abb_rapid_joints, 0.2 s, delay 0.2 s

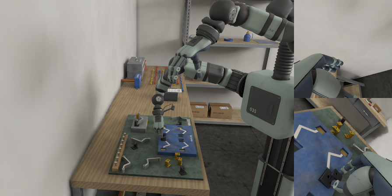R joints 110 27 -44 92 -69 -18 -76, 376 -400 919, -14 -1 -99, 52 85 -8, 5, tips 13 27 104, 13 51 105, 5 38 53, -8 37 46. L joints 157 -9 28 54 42 -60 -16, 568 59 1415, 0 0 -100, -100 0 0, 81, tips 13 10 103, 18 -89 104, 3 -89 105, -11 -90 102. Torso joints 827. Base. Camera 951 605 1613, -40 -84 -38, -90 43 2
T_ROB_R: MoveAbsJ [110.1,27.1,-44.1,92.0,-68.6,-17.6,-75.7], vmax, fine, tool0;
T_ROB_R: g_MoveTo 4.6;
T_ROB_R: Set_thumb [12.9,26.8,104.1];
T_ROB_R: Set_index [13.3,50.5,105.0];
T_ROB_R: Set_middle [5.3,37.5,53.1];
T_ROB_R: Set_ring [-8.4,36.6,46.4];
T_ROB_L: MoveAbsJ [156.7,-8.9,27.7,54.4,42.3,-60.0,-16.5], vmax, fine, tool0;
T_ROB_L: g_MoveTo 80.6;
T_ROB_L: Set_thumb [12.6,10.3,103.3];
T_ROB_L: Set_index [17.7,-89.0,104.3];
T_ROB_L: Set_middle [3.3,-89.5,105.3];
T_ROB_L: Set_ring [-10.6,-90.1,102.1];
Set_torso [827.0];
Set_base [0.0,0.0,0.0];

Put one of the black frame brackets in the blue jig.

T_ROB_R: MoveAbsJ [111.8,31.8,-43.1,95.5,-68.8,-14.7,-84.8], vmax, fine, tool0;
T_ROB_R: g_MoveTo 3.9;
T_ROB_R: Set_thumb [12.9,25.8,104.1];
T_ROB_R: Set_index [13.3,51.7,105.1];
T_ROB_R: Set_middle [5.2,37.6,53.0];
T_ROB_R: Set_ring [-8.4,36.7,46.3];
T_ROB_L: MoveAbsJ [156.6,-9.0,27.5,53.9,42.2,-60.3,-16.6], vmax, fine, tool0;
Set_torso [825.8];
Set_base [-0.3,-0.1,0.0];
